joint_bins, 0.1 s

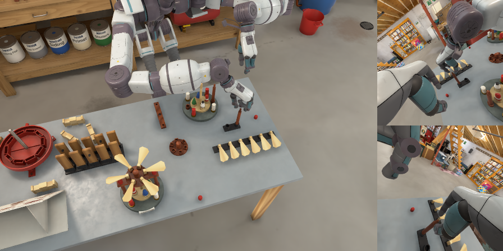R joints 121 26 -79 96 67 -66 35, 803 109 174, 4 4 -100, 78 62 6, 13, tips 21 34 153, 23 81 155, 9 54 92. L joints 120 60 -62 128 69 -89 56, 656 194 276, 5 -1 -100, -99 13 -5, 22, tips 21 -28 153, 22 -87 154, 9 -54 93. Torso joints 326. Base. Camera 1475 -479 1299, -50 23 -83, 42 91 0

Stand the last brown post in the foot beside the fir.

127 128 128 128 127 129 128 17 128 128 128 128 126 128 128 128 128 128 128 128 128 128 128 128 47 128 128 128 128 128 128 128 128 128 128 128 128 128
